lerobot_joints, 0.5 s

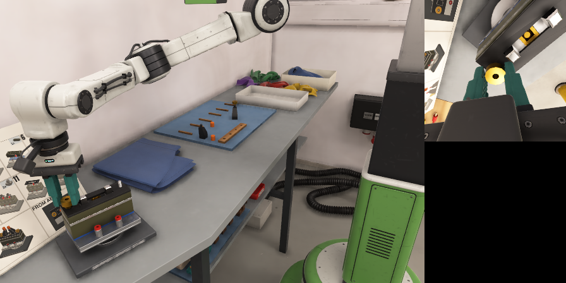R joints -43 70 -80 69 68 -92 164, 540 610 1002, -1 -1 -100, -81 -58 1, 27. Torso joints 551. Base. Camera -35 934 1397, 47 -78 -42, -86 -50 -3
{"j1.pos": -43.4, "j2.pos": 70.0, "j3.pos": -80.0, "j4.pos": 68.6, "j5.pos": 68.3, "j6.pos": -91.8, "j7.pos": 164.2, "grip.pos": 28, "t1.pos": 551.1, "forward.pos": 0.0, "left.pos": 0.0, "turn_left.pos": 0.0}

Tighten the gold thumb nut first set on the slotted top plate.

{"j1.pos": -43.1, "j2.pos": 69.9, "j3.pos": -80.2, "j4.pos": 69.2, "j5.pos": 67.8, "j6.pos": -91.6, "j7.pos": 164.1, "grip.pos": 44, "t1.pos": 551.1, "forward.pos": 0.0, "left.pos": 0.0, "turn_left.pos": 0.0}
